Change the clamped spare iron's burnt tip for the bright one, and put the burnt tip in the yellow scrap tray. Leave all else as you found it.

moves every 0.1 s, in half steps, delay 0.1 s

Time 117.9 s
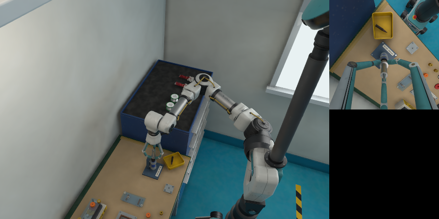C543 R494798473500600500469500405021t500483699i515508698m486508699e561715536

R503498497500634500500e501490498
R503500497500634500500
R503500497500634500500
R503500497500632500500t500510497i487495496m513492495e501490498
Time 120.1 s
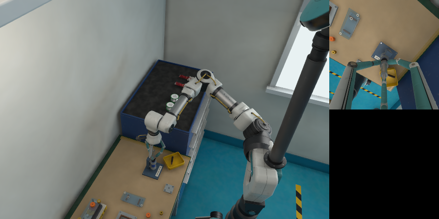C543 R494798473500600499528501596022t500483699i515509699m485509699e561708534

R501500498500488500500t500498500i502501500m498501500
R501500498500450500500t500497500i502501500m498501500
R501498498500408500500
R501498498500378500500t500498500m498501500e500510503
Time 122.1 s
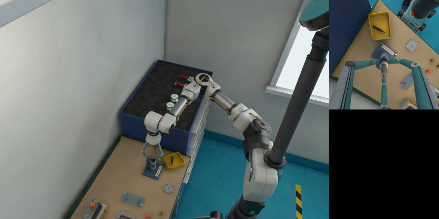C543 R494798473500600500500500400032t500477699i519512699m481511700e561716536

R501498498500362500500
R503498497500362500500e503510505
R500498497500364500500
R501498498500364500500
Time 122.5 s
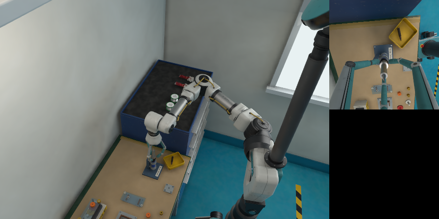C543 R494798473500600500573500432032t500477699i519512699m481511700e560718536

R501496498500364500500e502510504
R503498497500364500500
R503496497499362502500t500502500i499499500m502499500e503504503
R501496496499362502500t500504500i497498500m504498500
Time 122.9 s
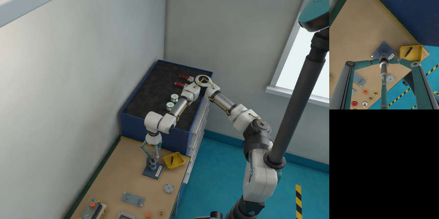C543 R494798473500600500600500507032t500477699i519512699m481511700e560719536

R503496497499370502500
R503500497500410500500t500504500i497498500m504498500
Rt500504500i497498500m504497500
Rt500499500i497498500m504497500
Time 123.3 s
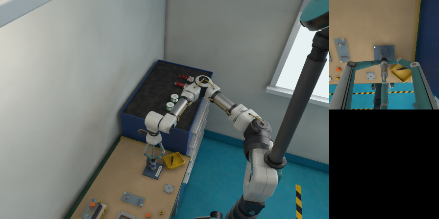C543 R494798473500600500573500568024t500482699i517510699m484509700e561720537

R503498497500508500500t500501500m504498499
R501498498500548500500t500506498i492495497m509495496e503496503
R500498497500592500500t500512497i486492495m515492494
R500498497502624501500t500512496i484492494m516490493e500488497
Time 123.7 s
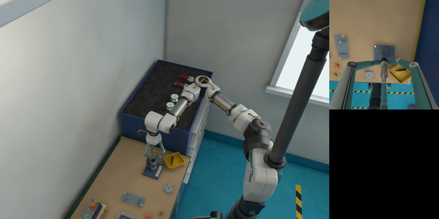C543 R495798473500600500581500559022t500482699i516508699m486509700e561720537

R501498498502634501500t500509497i487494495m513491495
R501496498502636501500t500506498i489495496m510492496
R501498498500638500500e502498501
R501496498500638500500t500507498i489496497m510493496
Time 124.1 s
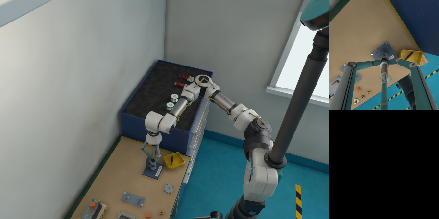C543 R494798473500600500599501484021t500483699i516508699m486508699e561719536

R501496498500638500500e501488498
R503498497500638500500
R503498497500638500500
R503498497500638500500e502496501
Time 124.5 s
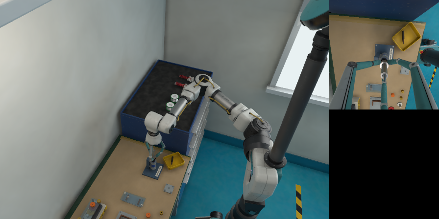C543 R494798473500600500554500416021t500483699i515509699m486508699e561717536

R501498498500638500500
R503498497500638500500e501488498
R503496497500636500500
R503496497500636500500
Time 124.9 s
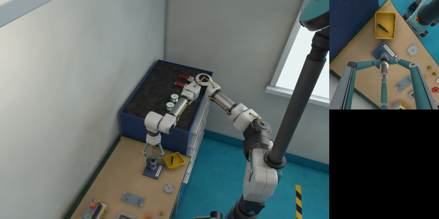C543 R494798473500600500475500403021t500483699i515509699m485508699e561715536

R503498497500638500500e500498500
R501498498500638500500t500509497i489495496m513492495
R503496497500638500500t500507498i490496497m511493496e500488497
R503496497500638500500
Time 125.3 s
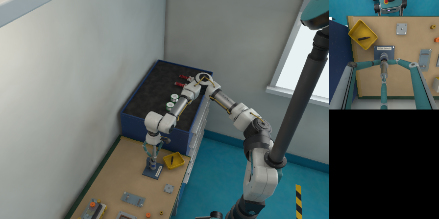C543 R494798473500600500412500452021t500483699i515509699m485508699e561714536

R503496497500638500500
R503498497500638500500
R501498496500638500500
R501498496500638500500e501486498
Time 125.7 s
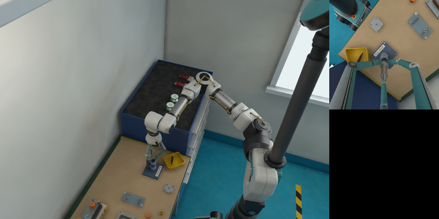C543 R494798473500600500405500533021t500483699i515509699m485508699e561713535

R503496497500638500500
R501496498500636500500t500508498i490495496m513493496
R503498497500636500500t500507498m512494496
R500498497500638500500
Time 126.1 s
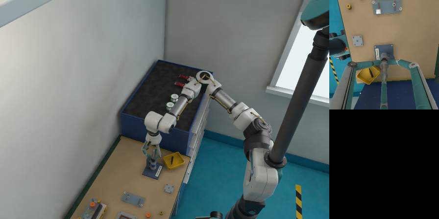C543 R495798473500600500460500591021t500483699i515510699m485509699e561711535

R500498497502630501500e501484496
R501496498502592501500
R501496498502548501500
Rt500507498i489495497m512492496
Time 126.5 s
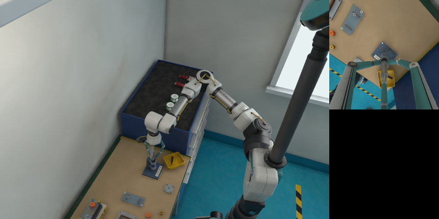C543 R494798473500600500527500596021t500483699i515509699m485509699e561709534

hold
R501496498500500500500
Rt500505498i492497497m508495497
Rt500502499i497499499m503498499
R503498497500498500500t500499500i501500500m500501500
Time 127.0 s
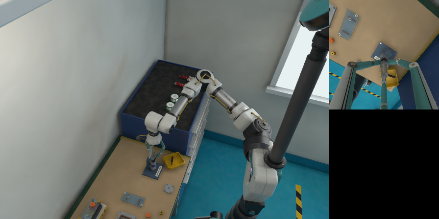C543 R494798473500600500530500595022t500482699i515509699m485508700e561709534

R501498496500496500500t500499500i501501500m499501500
R501498496500488500500t500498500i502501500m498501500
R501498498500452500500t500498500i502501500m498501500
R501498498500410500500t500498500i502501500m498501500
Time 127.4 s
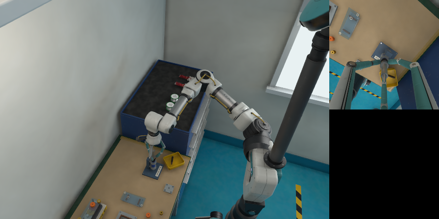C543 R494798473500600500521500598027t500480699i517511699m483510700e561709534

R501498498500378500500m498502500e500510503
R503498497500366500500t500498501m498501500
R503496497500362500500i501500500
R503498497500362500500e502514507
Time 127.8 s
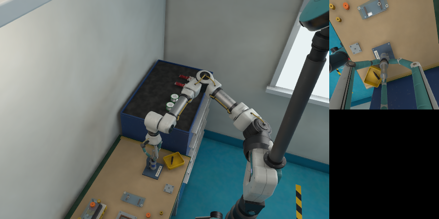C543 R494798473500600500448500585031t500478700i519511699m480511700e561711535

R501498498500362500500
R501498498500362500500
R501496498500362500500e500512503
R501498498500362500500
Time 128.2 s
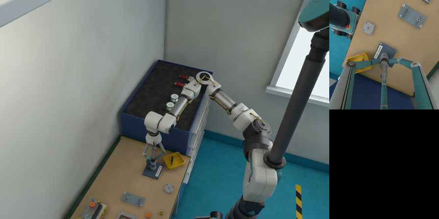C543 R494798473500600500402500519032t500478700i519511699m480511700e561713535

R501498498500364500500e500510503
R501498496500364500500
R501498498500362500500e502510504
R503498497500362500500
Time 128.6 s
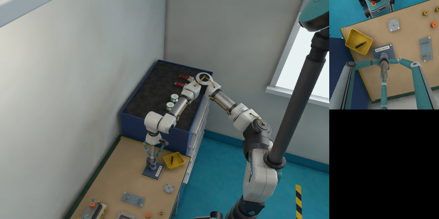C543 R494798473500600500419500441032t500478700i519511699m480511700e561715536

R503498497500362500500e500504500
R501498496500362500500
R500496497500362500500
R503500497500362500500
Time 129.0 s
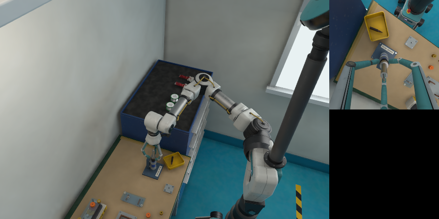C543 R494798473500600500489500401032t500478700i519511699m480511700e560716536

R501498498500362500500e503510505
R501498498500362500500
R503496497500364500500
R501496498500364500500e502510504
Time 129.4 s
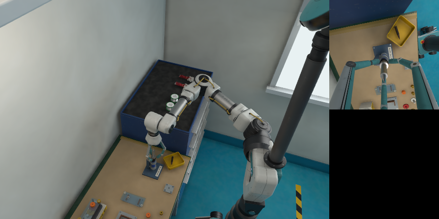C543 R494798473500600500566500425032t500478700i519511699m480511700e560718536

R501498498499362502500
R501498498500362500500e502502501
R501496498500362500500
R503496497500362500500t500503500i498499500m503498500
